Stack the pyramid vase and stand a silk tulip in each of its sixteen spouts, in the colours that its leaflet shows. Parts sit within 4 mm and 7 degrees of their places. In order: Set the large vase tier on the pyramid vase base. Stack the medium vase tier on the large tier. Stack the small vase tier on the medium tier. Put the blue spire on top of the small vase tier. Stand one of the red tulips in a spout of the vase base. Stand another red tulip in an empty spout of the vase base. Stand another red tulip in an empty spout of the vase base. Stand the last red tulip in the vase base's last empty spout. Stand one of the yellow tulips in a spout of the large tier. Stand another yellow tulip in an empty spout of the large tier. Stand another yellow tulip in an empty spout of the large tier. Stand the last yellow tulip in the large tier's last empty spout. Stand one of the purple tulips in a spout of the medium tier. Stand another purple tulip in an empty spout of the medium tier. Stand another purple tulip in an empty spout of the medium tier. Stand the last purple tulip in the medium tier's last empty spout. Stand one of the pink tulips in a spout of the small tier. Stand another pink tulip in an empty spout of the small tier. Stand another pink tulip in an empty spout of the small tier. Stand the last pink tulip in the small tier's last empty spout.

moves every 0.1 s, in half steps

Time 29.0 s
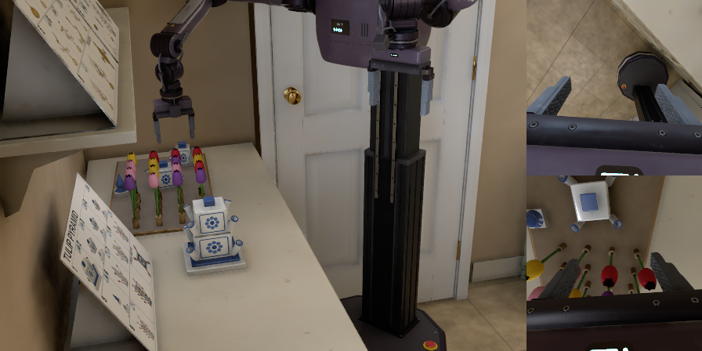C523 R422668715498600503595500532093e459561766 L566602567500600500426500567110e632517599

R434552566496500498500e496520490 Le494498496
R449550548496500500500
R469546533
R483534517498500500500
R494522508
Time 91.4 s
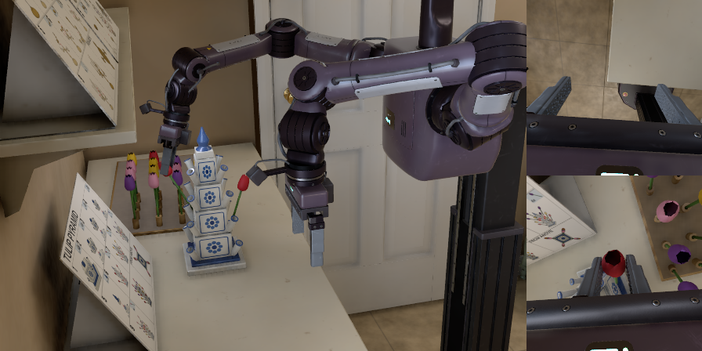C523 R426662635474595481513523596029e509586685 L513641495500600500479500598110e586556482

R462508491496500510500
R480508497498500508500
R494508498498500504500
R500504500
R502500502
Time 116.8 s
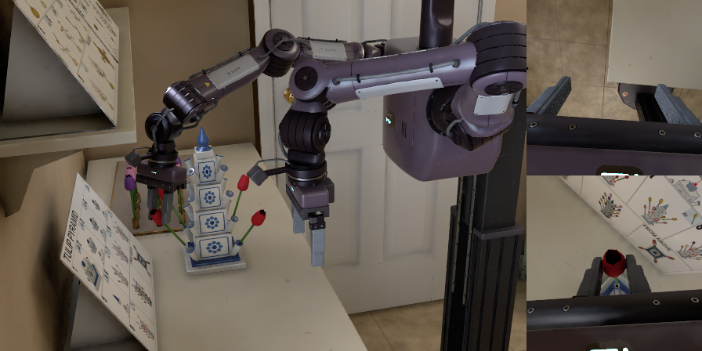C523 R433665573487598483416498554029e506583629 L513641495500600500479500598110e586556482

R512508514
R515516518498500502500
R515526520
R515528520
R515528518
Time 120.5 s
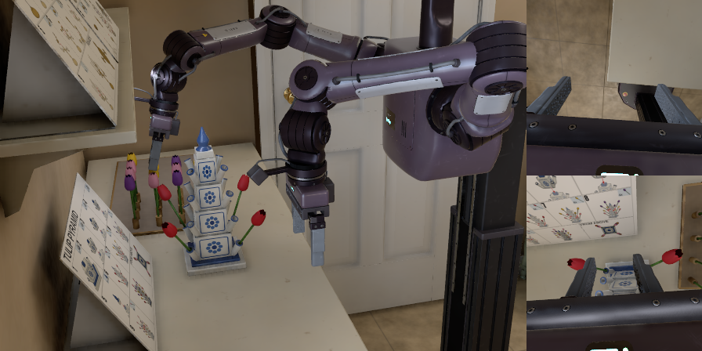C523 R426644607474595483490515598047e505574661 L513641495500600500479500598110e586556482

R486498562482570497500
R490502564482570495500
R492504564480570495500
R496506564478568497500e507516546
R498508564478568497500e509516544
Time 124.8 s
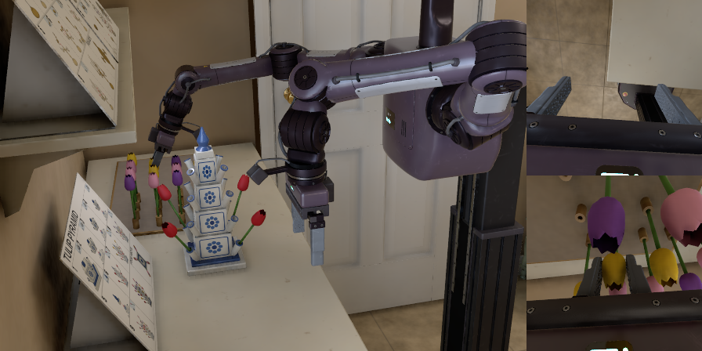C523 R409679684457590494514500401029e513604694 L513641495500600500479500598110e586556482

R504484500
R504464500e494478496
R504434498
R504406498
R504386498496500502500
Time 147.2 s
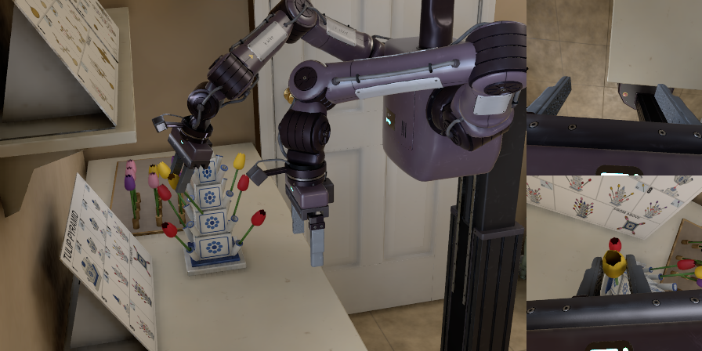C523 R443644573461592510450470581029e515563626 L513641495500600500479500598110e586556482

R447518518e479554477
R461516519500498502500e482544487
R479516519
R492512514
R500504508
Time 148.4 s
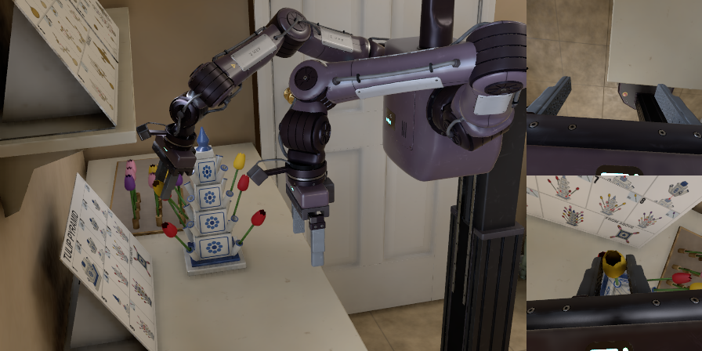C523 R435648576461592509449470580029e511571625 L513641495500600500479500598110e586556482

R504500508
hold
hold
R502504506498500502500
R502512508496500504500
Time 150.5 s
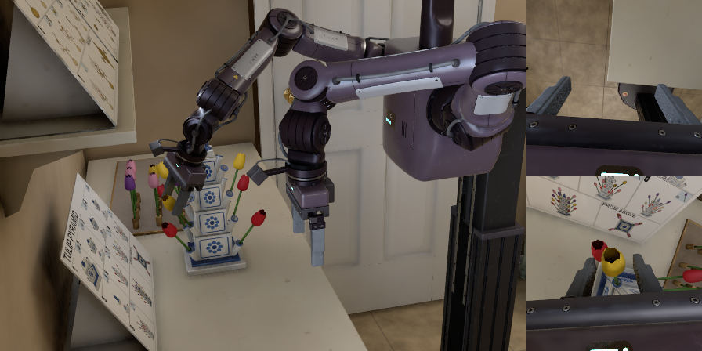C523 R438661582459591508449470581047e507572635 L513641495500600500479500598110e586556482

hold
R506490500
R512478500
R522456499
R536428499498504500500
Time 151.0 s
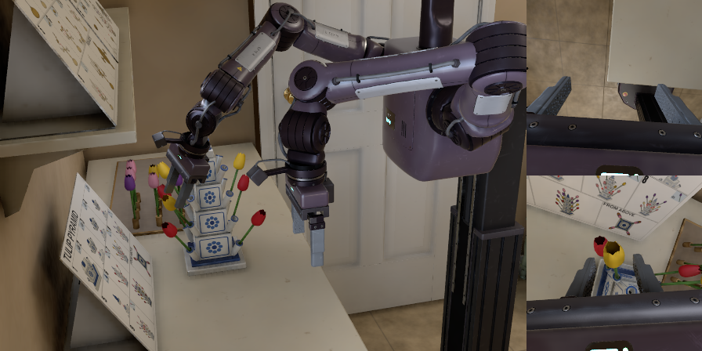C523 R442654582459591508450470581047e509569636 L513641495500600500479500598110e586556482

R552408496492516502500
R568400498482534505500e525446523
R574402506476548505500e535438527
R575406518470558507500e547430531
R565418530466564507500e553432536
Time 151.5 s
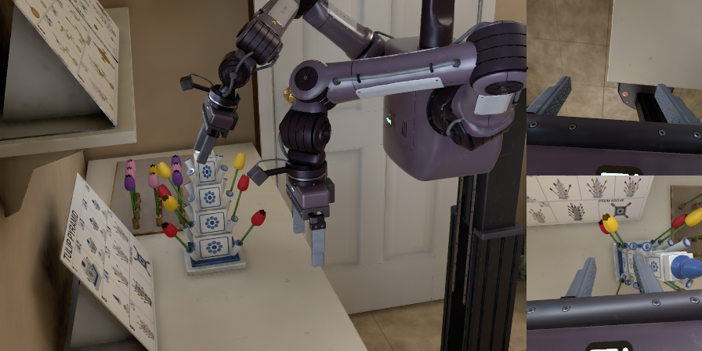C523 R460627583456590506488488599047e518552645 L514641495500600500479500598110e586556482

R551430542466566505500e551444542
R536446555466566505500e536466551
R522458561464566505500e526480559
R508468568464566505500e524486561
R498478576464564503500e514498566
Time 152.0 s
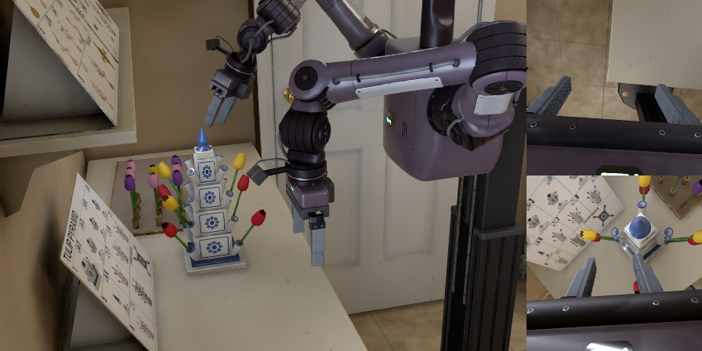C523 R466615598454589503548522585047e529542661 L513641495500600500479500598110e586556482

R490486580464564503500
R481494585464564503500
R473502587464564501500
R465510589464564501500
R459518593466564501500e502538562
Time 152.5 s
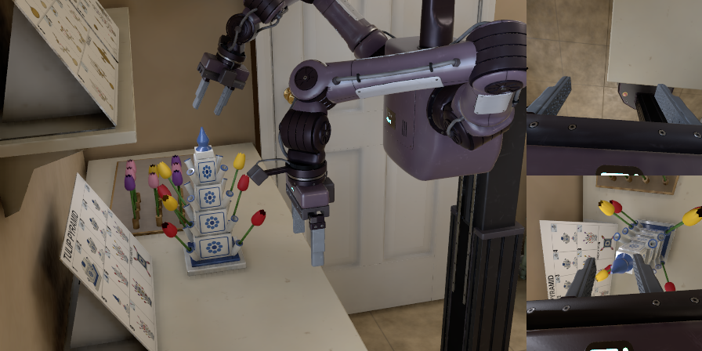C523 R459615622454589500585544530047e529549683 L513641495500600500479500598110e586556482

R455524593464564501500e502540558
R451530592464564501500e500546554
R447538592464564499500
R445544590464562499500
R443550588464562499500
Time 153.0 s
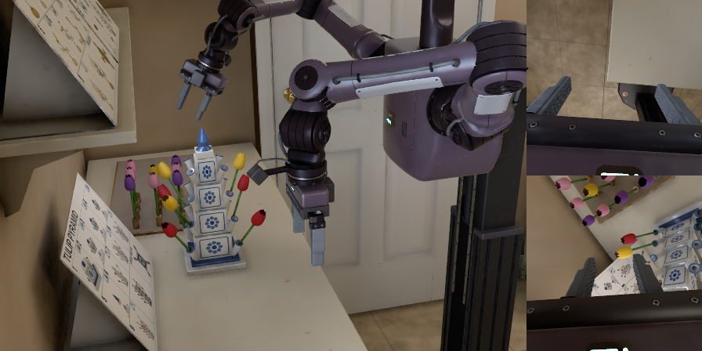C523 R443626647454589498582541460047e530562698 L513641495500600500479500598110e586556482

R443558584464564497500
R442566580466564497500
R442574572466564497500e474556509
R444580564464564495500
R448588550466560495500
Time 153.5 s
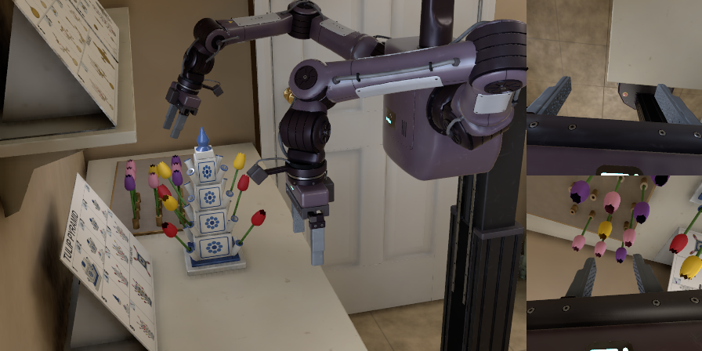C523 R427647668456590495541515410047e525577703 L513641495500600500479500598110e586556482

R453592535470556495500
R463584519476544497500
R474568505486524498500
R484546496494510500500
R492524494
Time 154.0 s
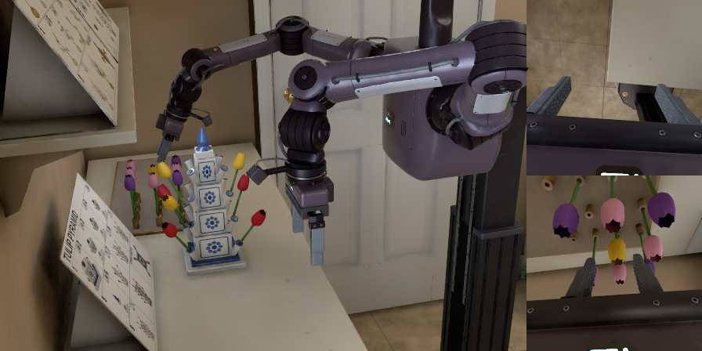C523 R418666672458590494514500401047e518587699 L513641495500600500479500598110e586556482

R498508496
hold
R502498498
hold
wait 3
R504498496
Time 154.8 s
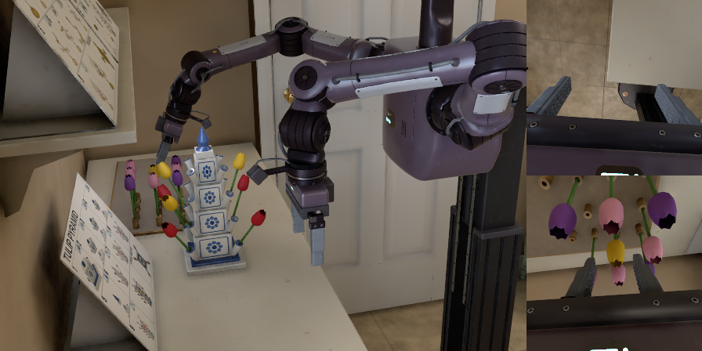C523 R418667671457590494514500401047e518588698 L513641495500600500479500598110e586556482

hold
hold
hold
R494512498
R484528496
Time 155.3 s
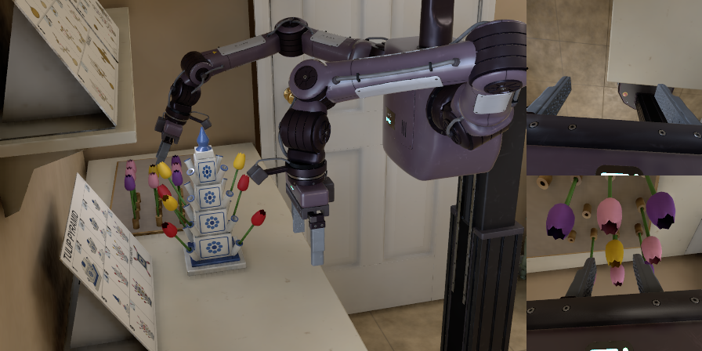C523 R417668671457590494514500401047e517588697 L513641495500600500479500598110e586556482

R478544495e475514467
R476550495500498502479
R482538497
R492520498
hold
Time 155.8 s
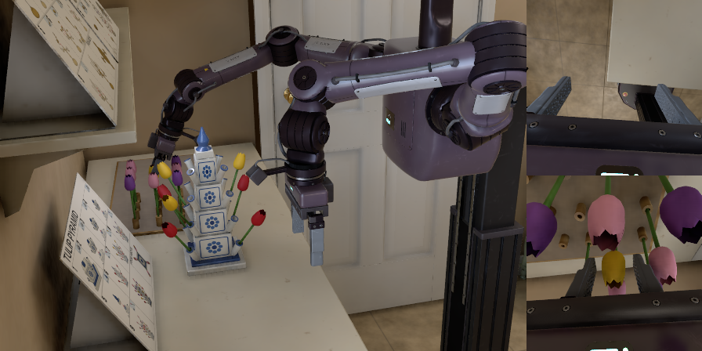C523 R411679670457590493515500401047e512592691 L513641495500600500479500598110e586556482

hold
R504498500
hold
hold
hold
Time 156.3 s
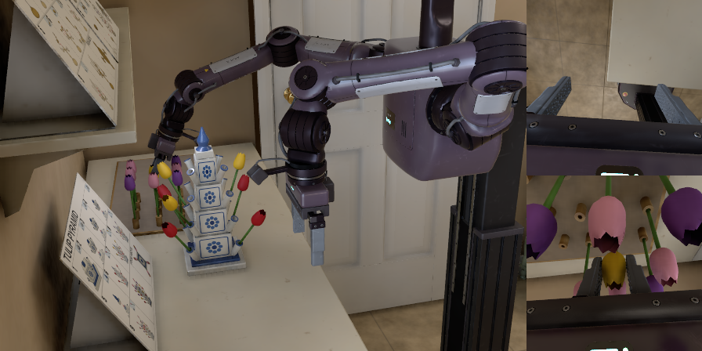C523 R411679670457590493515500401029e512593691 L513641495500600500479500598110e586556482

hold
R504484500
R504464500
R502434500
R502408500
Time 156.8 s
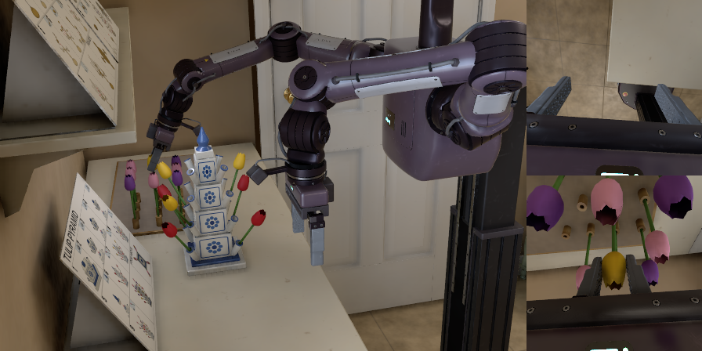C523 R411669670456590493515500401029e513590692 L513641495500600500479500598110e586556482

R502386500
R504374500e504444484
R510372496502500500500
R520374489504500502500
R535380479506492502500
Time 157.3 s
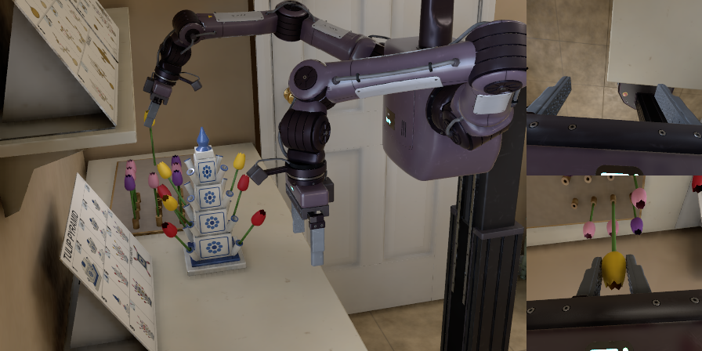C523 R414635668456589495516502401029e517575692 L513641495500600500479500598110e586556482

R551388470512482502500
R571402460520466499500e530448501
R584418447526450499500
R594436439530440499500
R600450435532436497500e536454499
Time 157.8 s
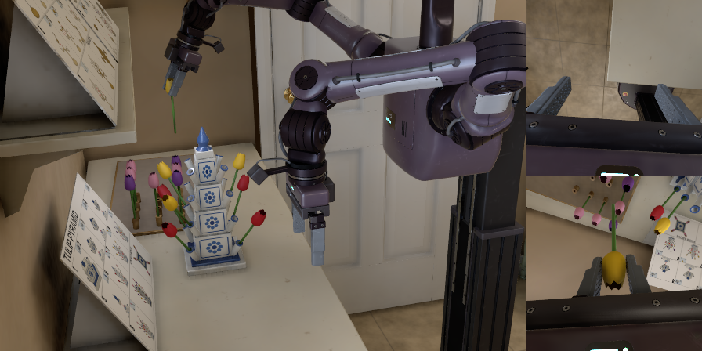C523 R435612655457590496555522419029e526563695 L513641495500600500479500598110e586556482

R602462431530434497500e536452495
R604472427530434497500e536450489
R606484423530434495500e530456485
R606490421528432495500e521466481
R604498419526434495500e513472480
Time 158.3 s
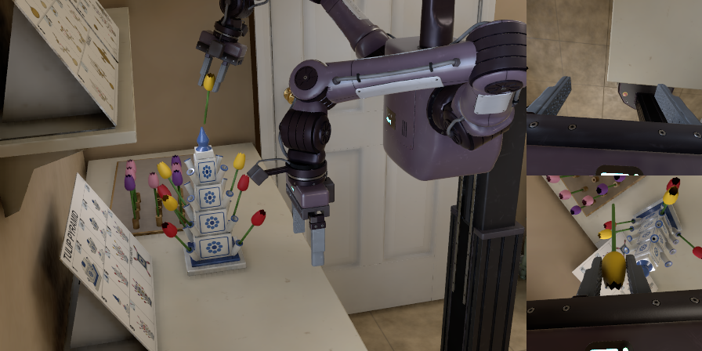C523 R463605634462592496590536475029e536551694 L513641495500600500479500598110e586556482

R601506417526434495500e507474474
R599514413524436495500e501474468
R595522411522438495500e497476460
R591534411520440495500e491478454
R583544409516446496500e482482447
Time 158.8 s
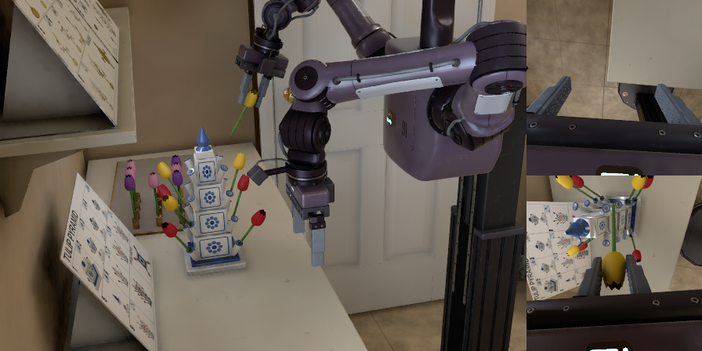C523 R488611610467594496587533536029e538544685 L513641495500600500479500598110e586556482

R569558410510460494500e470488439
R555570416504476494500
R532578431500488496500
R510582448
R491582466496498496500
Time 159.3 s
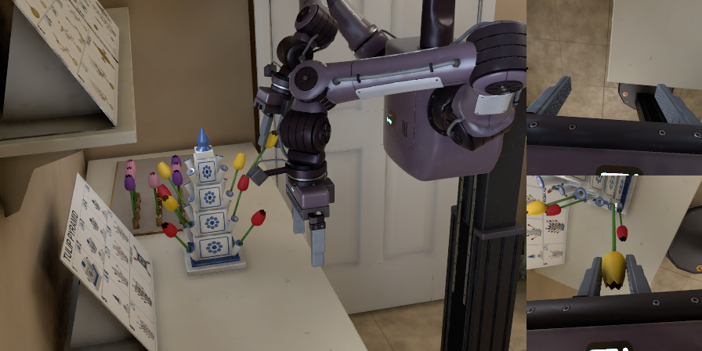C523 R497631591470595494582528550029e528544668 L513641495500600500479500598110e586556482

R479578483
R476568499
R476554507
R484536506498500500500
R494518506
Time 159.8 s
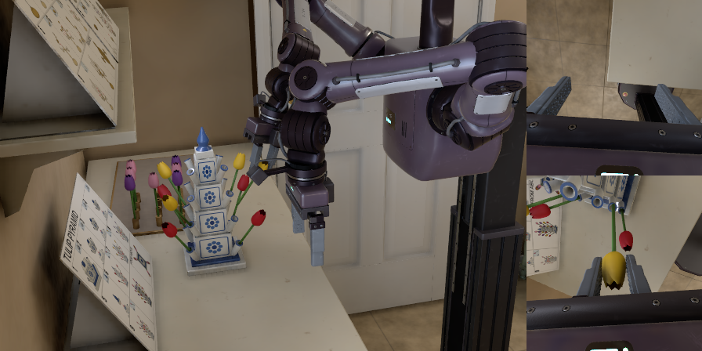C523 R491646590472596493582528550029e519552664 L513641495500600500479500598110e586556482

R500506504
hold
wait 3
R500498504
R500500506
hold
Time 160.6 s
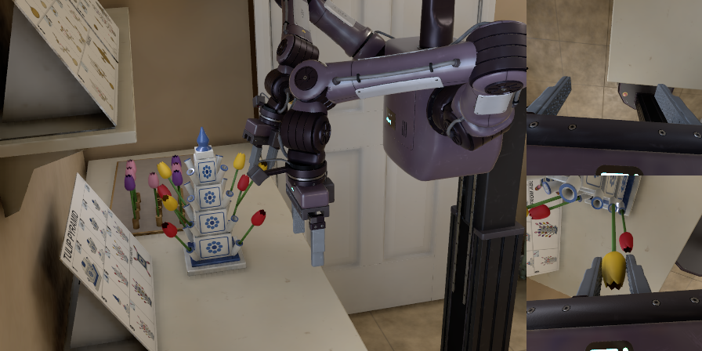C523 R490647591471596493582528550029e519552664 L513641495500600500479500598110e586556482

hold
hold
R504504496498498500500
R506510490496498502500
R504516490
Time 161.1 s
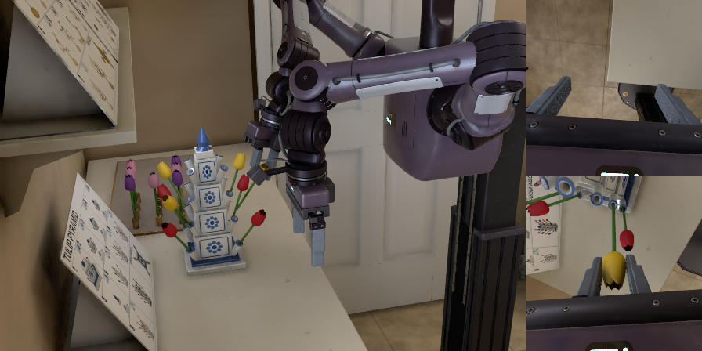C523 R491649589471595491581530550029e518553664 L513641495500600500479500598110e586556482

R502518494498498502500
R496520500
R492524506
R488526510
R488526512
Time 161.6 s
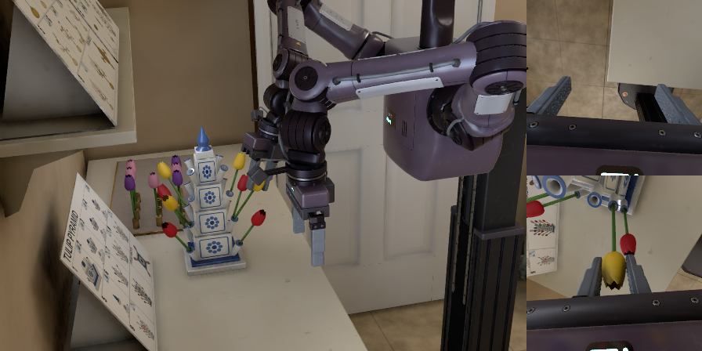C523 R488655589470595490581530551029e515556663 L513641495500600500479500598110e586556482

R488526512
R488524510
R490520508
R494512508
hold
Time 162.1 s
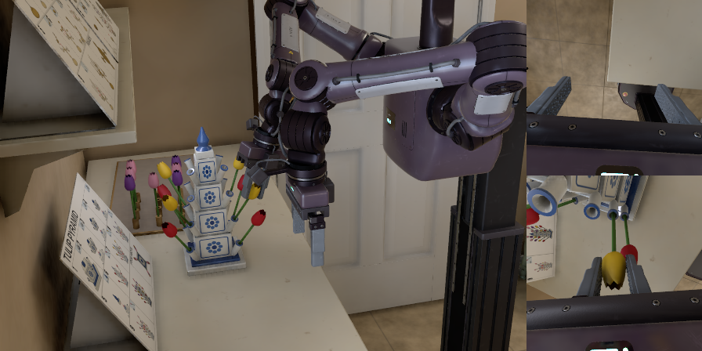C523 R486661591470595490581530551029e513560663 L513641495500600500479500598110e586556482

R502500504
hold
hold
R502500504500500500518
hold
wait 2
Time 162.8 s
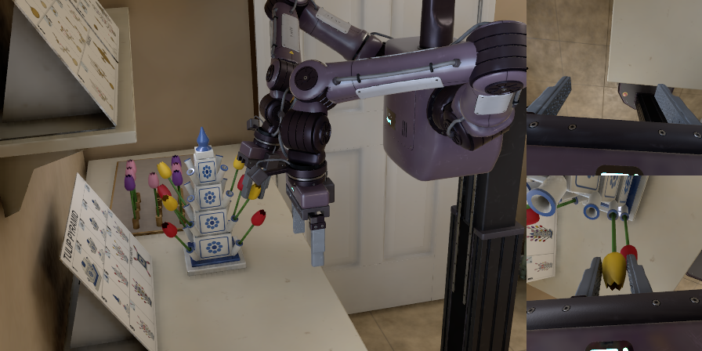C523 R486661591470595490580531551039e513560664 L513641495500600500479500598110e586556482

R500500502
hold
R504492502
R510478504e510486506
R514458508e518478511
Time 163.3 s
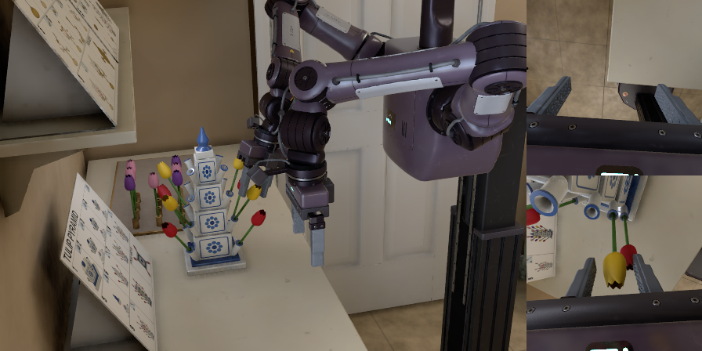C523 R486659592470595490580531551047e514558664 L513641495500600500479500598110e586556482

R518442509e523474519
R519438517e525476527
R509446532e525480537
R496454554500504502500
R482458581496512502500
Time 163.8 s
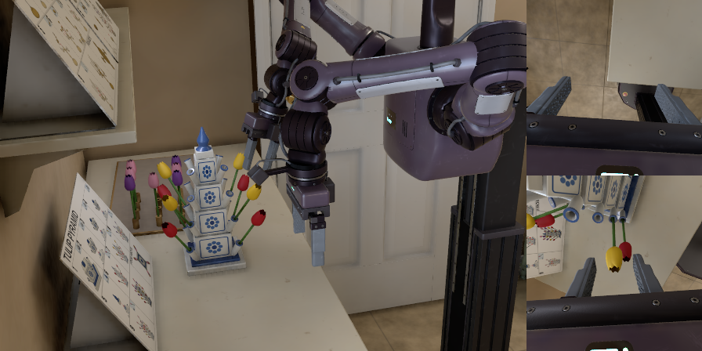C523 R488644599469595491581531550047e521552675 L514641495500600500479500598110e586556482

R469464601492520500500
R455472611488528498500e541532599
R443480612484534494500e541540589
R433490606482540491500e530548573
R425502598480544487500e518548551
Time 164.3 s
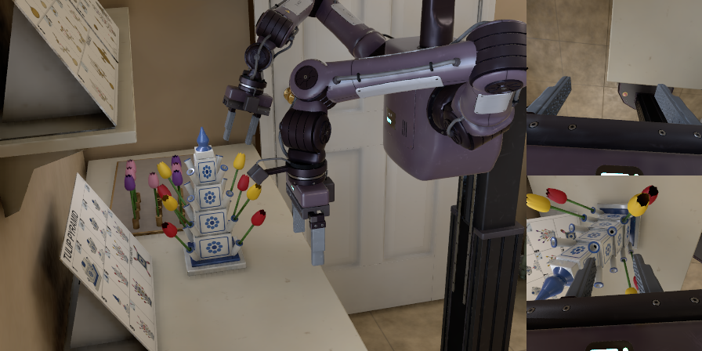C523 R475637628470594487592533521047e532562701 L514641495500600500479500598110e586556482

R417512589478544485500e499554534
R412524581477544483500e483550517
R412538575479542479500e470538497
R412548571481536479500e457534481
R416558565483532481500
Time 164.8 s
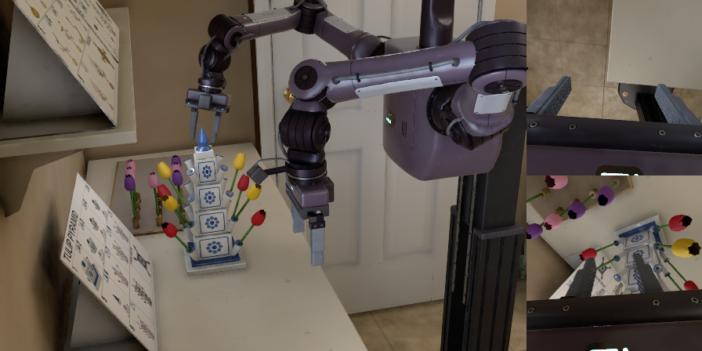C523 R450646650481595477596514477047e528575705 L513641495500600500479500598110e586556482

R424564554487526482500e445536460
R435564546492516486500
R451558532496508492500
R467550517498504496500
R482536505
